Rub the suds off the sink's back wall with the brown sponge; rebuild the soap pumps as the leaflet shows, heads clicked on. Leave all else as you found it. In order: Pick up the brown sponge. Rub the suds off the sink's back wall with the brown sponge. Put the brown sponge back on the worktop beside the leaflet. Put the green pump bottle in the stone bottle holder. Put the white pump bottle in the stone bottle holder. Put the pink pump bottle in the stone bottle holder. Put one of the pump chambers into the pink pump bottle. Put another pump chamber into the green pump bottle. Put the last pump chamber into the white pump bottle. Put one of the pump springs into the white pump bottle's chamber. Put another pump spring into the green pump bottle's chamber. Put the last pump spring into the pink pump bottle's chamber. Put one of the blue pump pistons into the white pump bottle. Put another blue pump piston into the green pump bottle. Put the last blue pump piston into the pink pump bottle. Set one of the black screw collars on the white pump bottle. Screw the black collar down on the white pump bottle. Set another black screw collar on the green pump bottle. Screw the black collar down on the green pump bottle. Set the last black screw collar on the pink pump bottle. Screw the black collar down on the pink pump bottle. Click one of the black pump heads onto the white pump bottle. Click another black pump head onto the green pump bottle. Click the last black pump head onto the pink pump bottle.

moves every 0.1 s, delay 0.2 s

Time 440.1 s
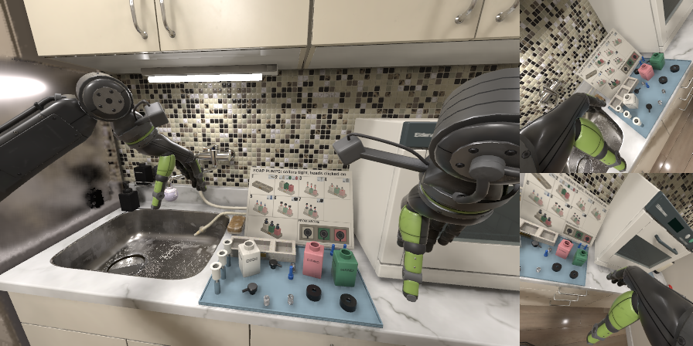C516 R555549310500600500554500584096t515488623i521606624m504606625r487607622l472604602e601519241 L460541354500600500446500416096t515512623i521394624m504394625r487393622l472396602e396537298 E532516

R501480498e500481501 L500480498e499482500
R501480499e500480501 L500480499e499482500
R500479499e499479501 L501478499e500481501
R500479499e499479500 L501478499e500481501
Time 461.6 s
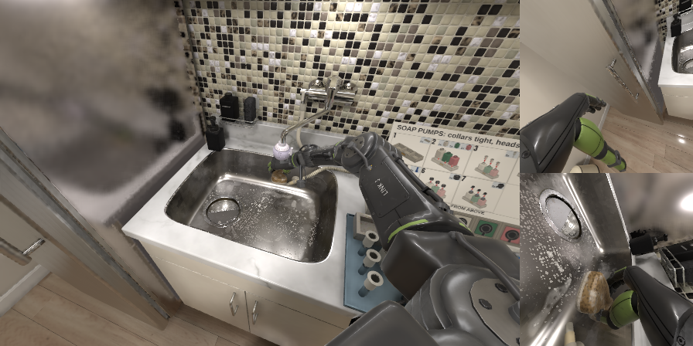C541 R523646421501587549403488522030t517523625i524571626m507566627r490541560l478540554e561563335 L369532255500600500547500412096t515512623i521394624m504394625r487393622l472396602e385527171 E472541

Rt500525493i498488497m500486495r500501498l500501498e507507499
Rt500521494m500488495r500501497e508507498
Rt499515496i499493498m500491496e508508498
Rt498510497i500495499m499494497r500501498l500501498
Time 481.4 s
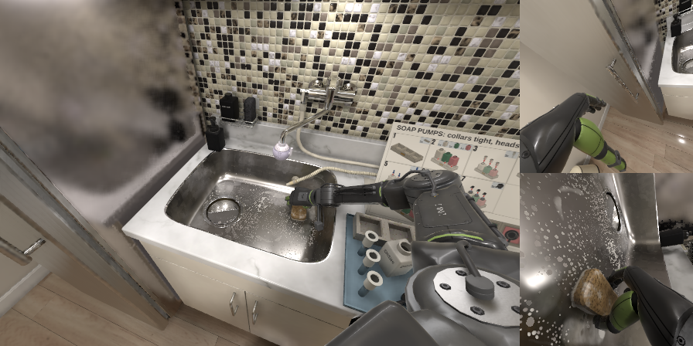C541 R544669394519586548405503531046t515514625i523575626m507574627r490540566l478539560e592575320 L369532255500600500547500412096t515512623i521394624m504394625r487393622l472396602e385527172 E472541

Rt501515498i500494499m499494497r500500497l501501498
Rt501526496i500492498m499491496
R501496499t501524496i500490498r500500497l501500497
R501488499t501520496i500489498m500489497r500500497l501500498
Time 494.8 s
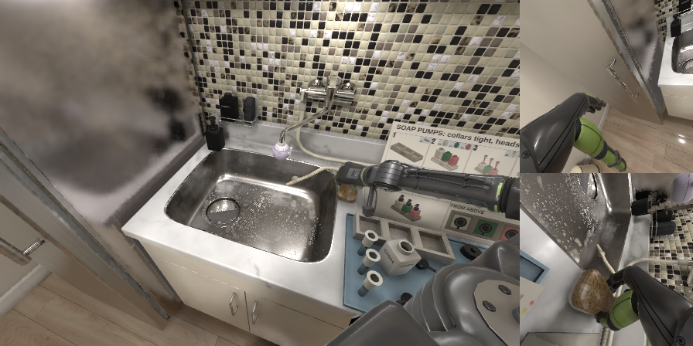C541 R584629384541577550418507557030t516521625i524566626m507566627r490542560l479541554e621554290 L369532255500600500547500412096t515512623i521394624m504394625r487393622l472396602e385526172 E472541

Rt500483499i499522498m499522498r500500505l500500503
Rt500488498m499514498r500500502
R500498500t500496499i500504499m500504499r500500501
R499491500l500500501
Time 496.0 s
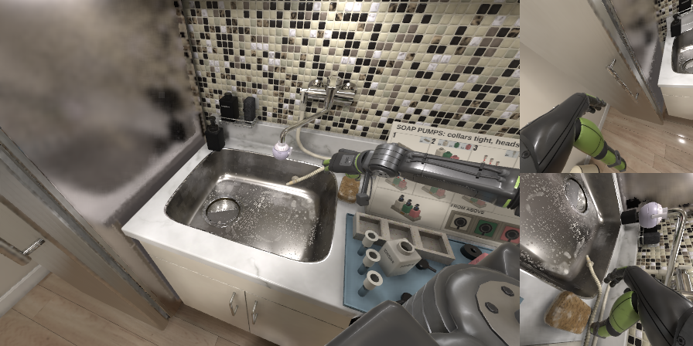C541 R567606374537580547418504557078t515500624i524594625m506593625r490540566l479539560e623553286 L369532255500600500547500412096t515512623i521394624m504394625r487393622l472396602e385526172 E472541

R487474466490503515500
R488476467490504515500
R488477469490504515500
R491482475491502512500
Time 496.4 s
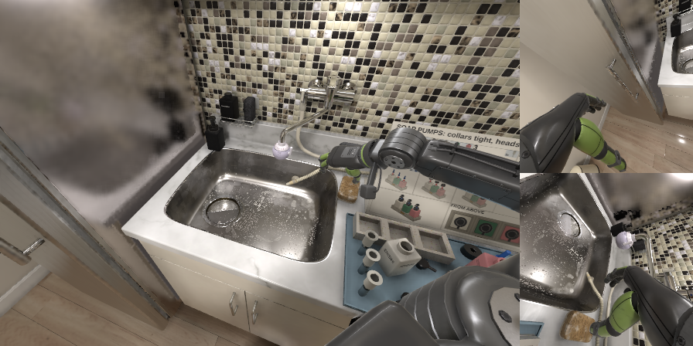C541 R560595359521592534421495561078t515500624i524594625m506593625r490540566l479539560e625554278 L369531255500600500547500412096t515512623i521394624m504394625r487393622l472396602e385526172 E472541

R494488483494502509500
R497494492497501505500
hold
hold
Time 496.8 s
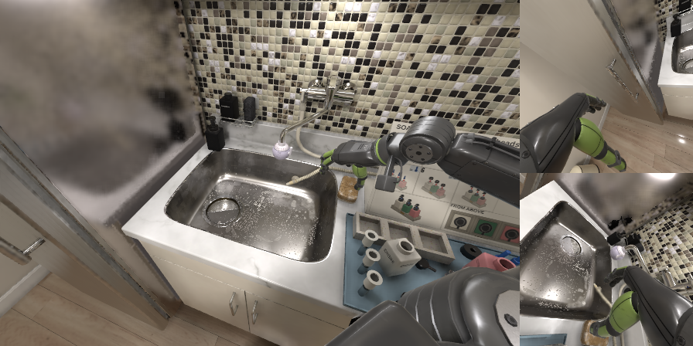C541 R556590350509596525424490564078t515500624i524594625m506593625r490540566l479539560e626555273 L369531255500600500547500412096t515512623i521394624m504394625r487393622l472396602e385526172 E472541

hold
hold
hold
hold
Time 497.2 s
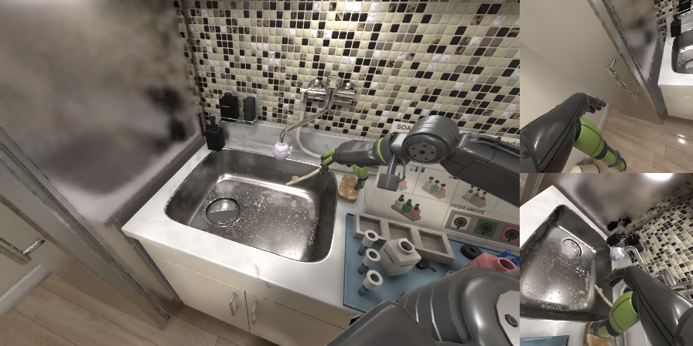C541 R556590350508597525423490564078t515500624i524594625m506593625r490540566l479539560e626555273 L369531255500600500547500412096t515512623i521394624m504394625r487393622l472396602e385526172 E472541

R500500501
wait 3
B499500497
B498498489
B495496478
B492494467
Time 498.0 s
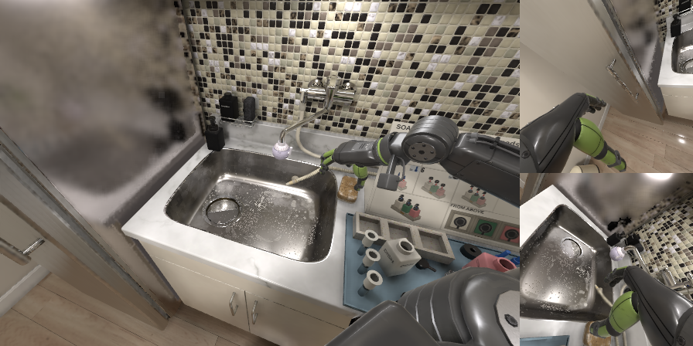C541 R556590350508597525423490564078t515500624i524594625m506593625r490540566l479539560e627555272 L369531255500600500547500412096t515512623i521394624m504394625r487393622l472396602e385526172 E472541

B489492457
B487490448
B485489439
B483489433
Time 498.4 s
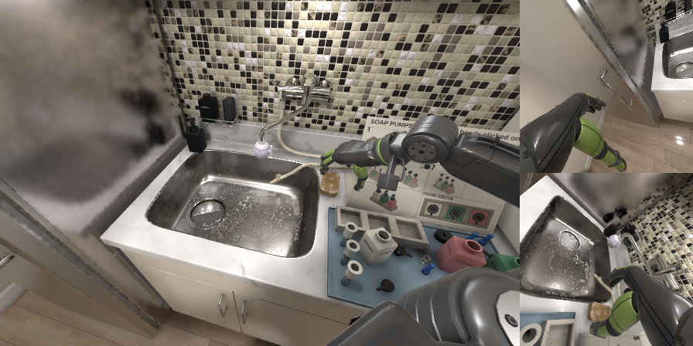C541 R556590350509597525423491564078t515500624i524594625m506593625r490540566l479539560e629555270 L369532255500600500547500412096t515512623i521394624m504394625r487393622l472396602e385526174 E472541

B482488428
B481487425
B481487424
B481487424
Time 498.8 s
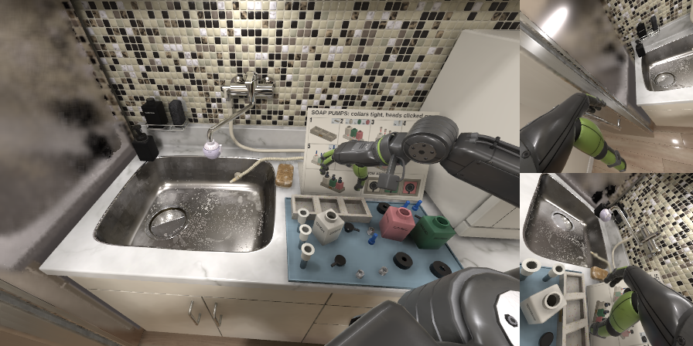C541 R556590350508597525423490564078t515500624i524594625m506593625r490540566l479539560e626555273 L369531255500600500547500412096t515512623i521394624m504394625r487393622l472396602e385526172 E472541

B481488426
B482488430
B484489436
B486490443
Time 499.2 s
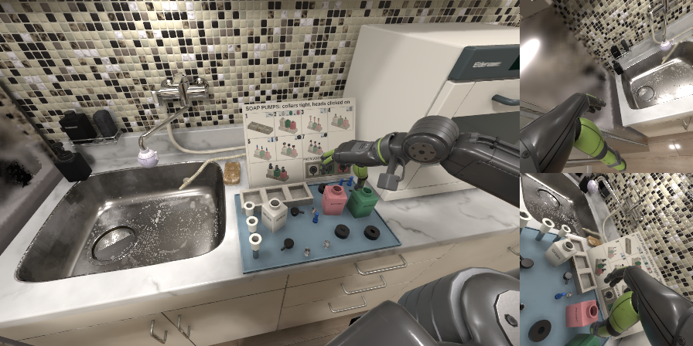C541 R556590350508597525423490564078t515500624i524594625m506593625r490540566l479539560e626555273 L369531255500600500547500412096t515512623i521394624m504394625r487393622l472396602e385526172 E472541

B488492451
B491493461
B493495472
B496497483
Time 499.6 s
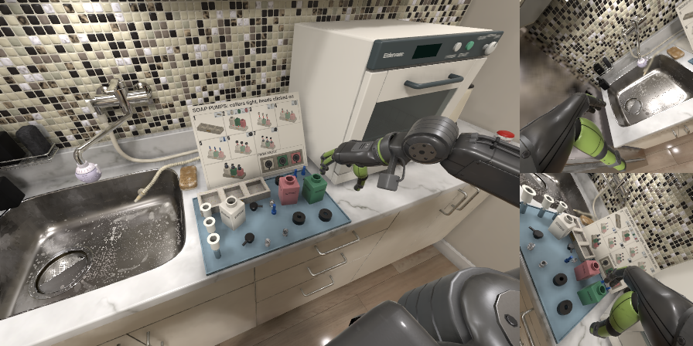C541 R556590351508597525423490564078t515500624i524594625m506593625r490540566l479539560e626555273 L369531255500600500547500412096t515512623i521394624m504394625r487393622l472396602e385526172 E472541

hold
hold
R498499502t500502500i500498500m500499500 B500500500
R496499505499501500500t500513500i500487500m500488500
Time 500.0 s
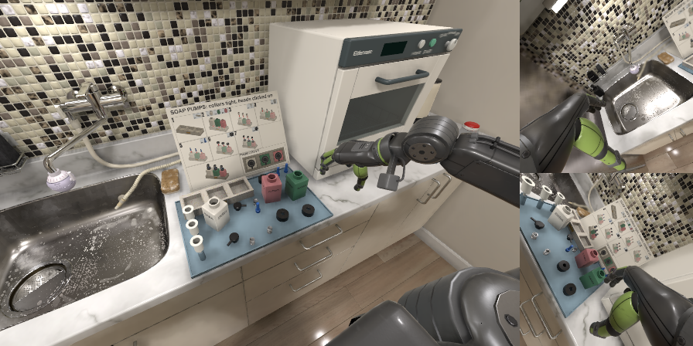C541 R556590350508597525423490564078t515500624i524594625m506593625r490540566l479539560e626555273 L369531255500600500547500412096t515512623i521394624m504394625r487393622l472396602e385526172 E472541

R492499510498503501500m500488500
R486502519497507502500t500507500i500495500m500493500
R481505526495510503500t500505500i500498500m500498500
R480509527493512504500t500503500i500497500m500497500
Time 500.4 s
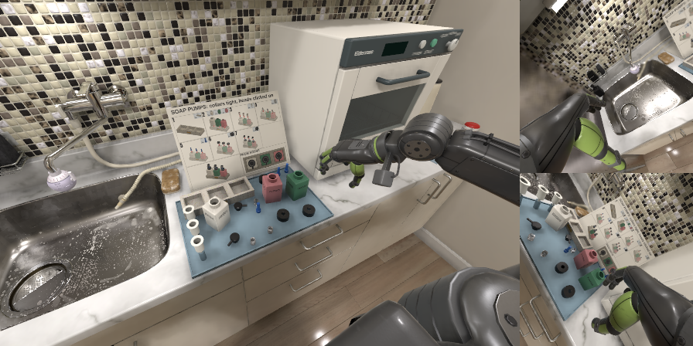C541 R553590355508597521427491568056t515512624i524582625m506583625r490540566l479539560e624554281 L369531255500600500547500412096t515512623i521394624m504394625r487393622l472396602e385526172 E472541

R482511525493513504500t500505500l500500499
R484513523494514504500t500501500l501500500
R484514522494513504500t501507500i500496500m500497500r500500499l500500499
R483517523494512504500t500499500i500499500m500499500r500500501l500500501
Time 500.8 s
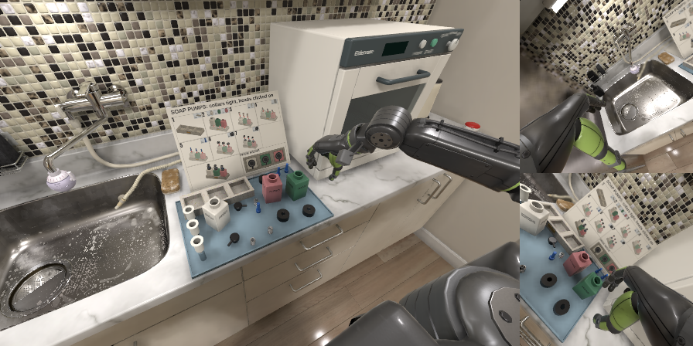C541 R545595366505599509443495582049t515515624i524580625m506580625r490540566l479539559e618552296 L369531255500600500547500412096t515512623i521394624m504394625r487393622l472396602e385526171 E472541

R483517523495511503500i500501500
R486513518497508502500i500502500m500501500r500500501
R491508512498505501500
R497503505
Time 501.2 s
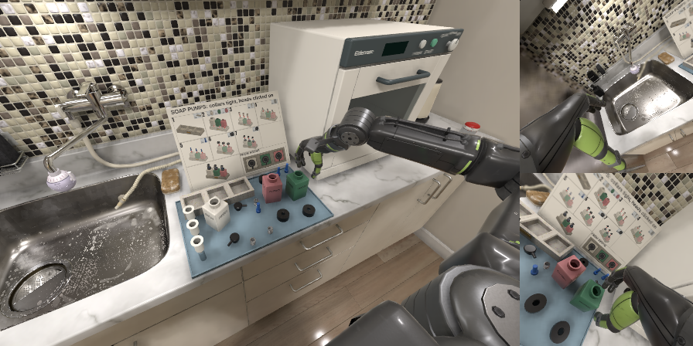C541 R538602374501600501456500590048t515516624i524579625m506579625r490540567l479539560e610552308 L369531255500600500547500412096t515512623i521394624m504394625r487393622l472396602e385526171 E472541

hold
hold
R500499499
hold
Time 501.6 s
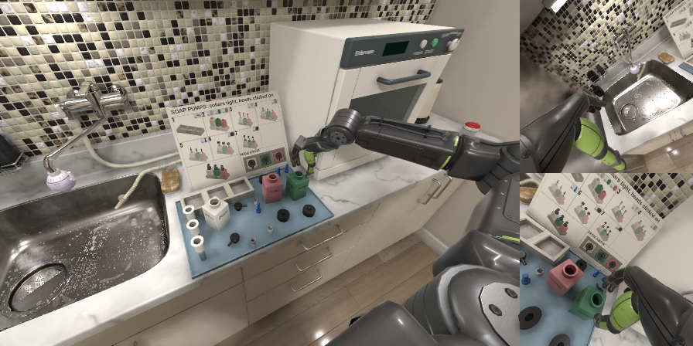C541 R536603376501600500458501591050t515515624i524579625m506579625r490540567l479539560e609552309 L369531255500600500547500412096t515512623i521394624m504394625r487393622l472396602e385526172 E472541

hold
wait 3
R501498499
hold
hold
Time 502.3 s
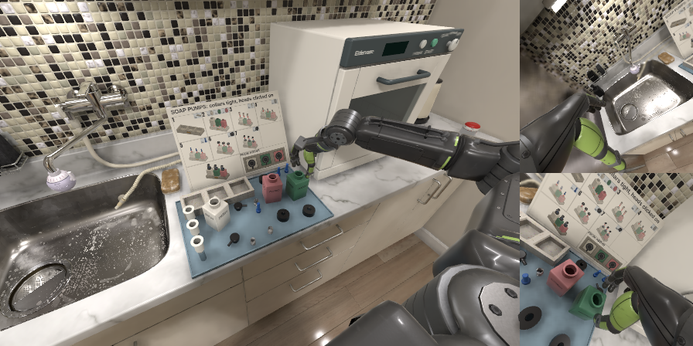C541 R536604376501600500458501591050t515515624i524579625m506579625r490540567l479539560e609552309 L369531255500600500547500412096t515512623i521394624m504394625r487393622l472396602e385526172 E472541

hold
R497504499
R495509499t500506500i500494500m500494500
R496512499t500512500i500488500m500488500
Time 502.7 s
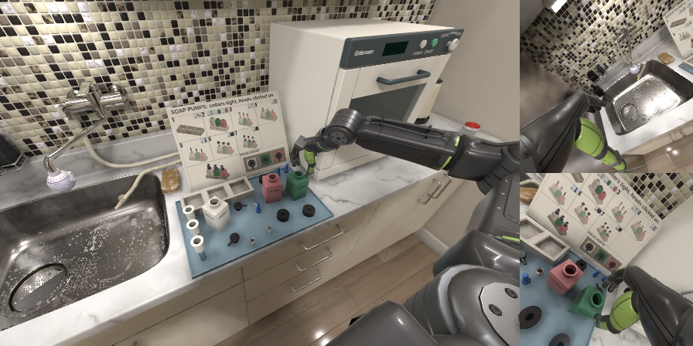C541 R536604376501600500458500591050t515515624i524579625m506579625r490540567l479539560e609552310 L369531255500600500547500412096t515512623i521394624m504394625r487393622l472396602e385526172 E472541

R499512499t500512500i500488500m500488500
R501507499t500510500m500490500
R501502499t500504499m500498499r500500499l500500499
Rt501510497i499495499m500496498r500500497l500500497
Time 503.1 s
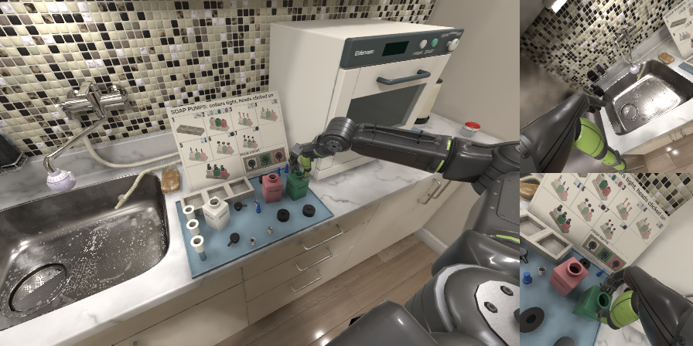C541 R535609376500600500458500591027t515526625i524568626m506568626r490540567l479539560e608553310 L369531255500600500547500412096t515512623i521394624m504394625r487393622l472396602e385526171 E472541

Rt502517494i499492497m500492496l501500497
Rt501517495i499491497r500500497
R501498499t501518495i499490497m500490497r500500497l501501497
R501491499t501514496i499491498m500491497r500500497
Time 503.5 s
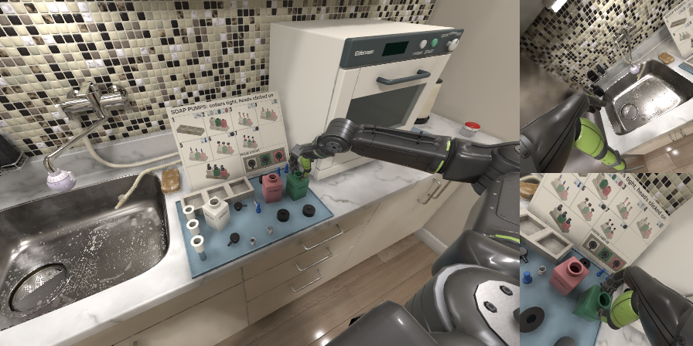C541 R535609376500600500458500591025t515528624i524567625m506567625r490540563l479539557e608553310 L369532255500600500547500412096t515512623i521394624m504394625r487393622l472396602e385526171 E472541

R500481500t501511497i499493498m500493498r500500497l500500498
R499467500t501512497i499494499r500500497l500500498
R499454500m499493498l500500498
R495449499r500501497l500501498e495488504
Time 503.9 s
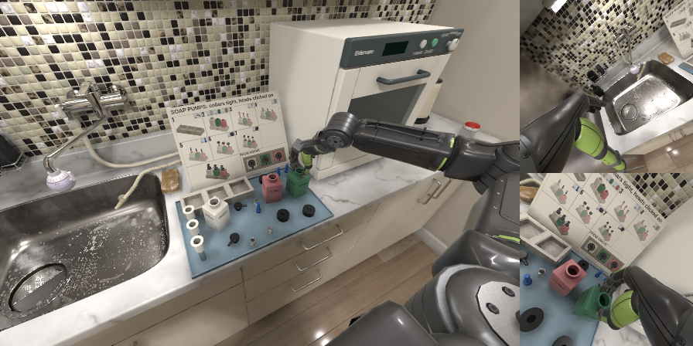C541 R535598376500600500458500591025t515527624i524566625m507567625r490540559l479540554e608552310 L369531255500600500547500412096t515512623i521394624m504394625r487393622l472396602e385526171 E472541

R488451498e490487510
R472464497t501513497i499493498l500501499e481487518
R457480496r500501499l500501499
R449491495t502515496m500492497l500501499
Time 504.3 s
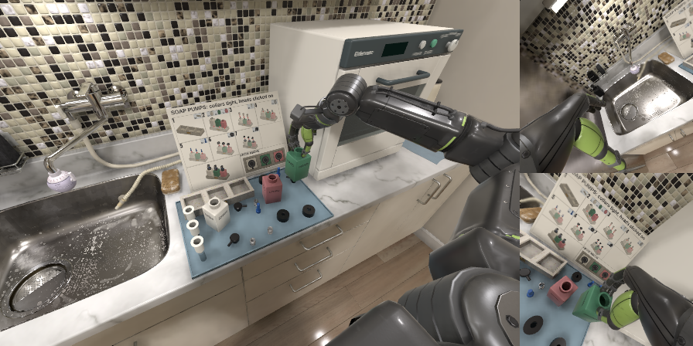C541 R526581375500600500458500591025t515527624i524566625m506567625r490541557l478541552e604547315 L369531255500600500547500412096t515512623i521394624m504394625r487393622l472396602e385526172 E472541

R448497495500501500500r499501499
R448499495
R448499494
R448502494r500501499e458493519
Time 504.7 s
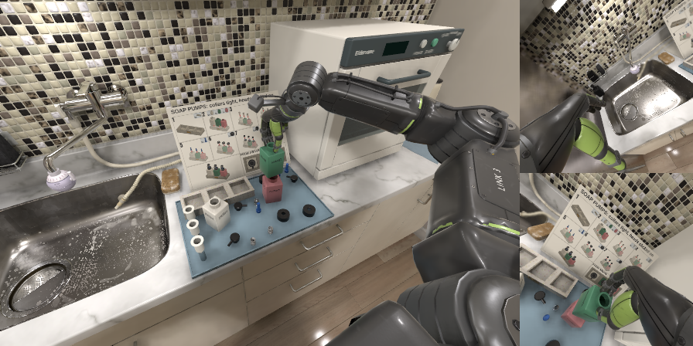C541 R505579374501600500459501591025t515527624i524566625m506567625r490542556l478542551e588544326 L369531255500600500547500412096t515512623i521394624m504394625r487393622l472396602e385526171 E472541

R450506494e457494516
R453514495t501516496i498493498
R457524495t501517496i498492498r500501500
R462530495t501518495m500491497
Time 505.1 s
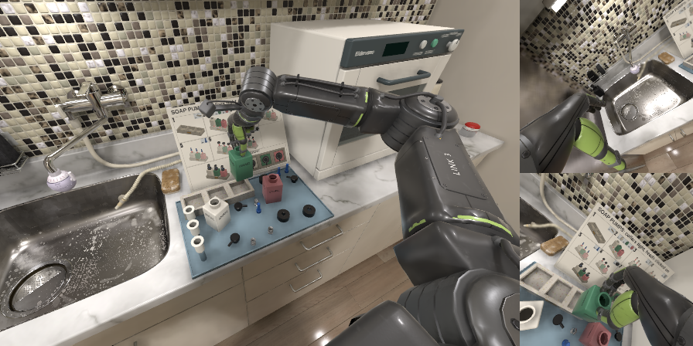C541 R483583372501600499459501591025t515527624i524566625m506567625r490543556l478542551e569542334 L369532255500600500547500412096t515512623i521394624m504394625r487393622l472396602e386526171 E472541

R468532496t502519495i499491498
R478525497
R487516498
R495507499
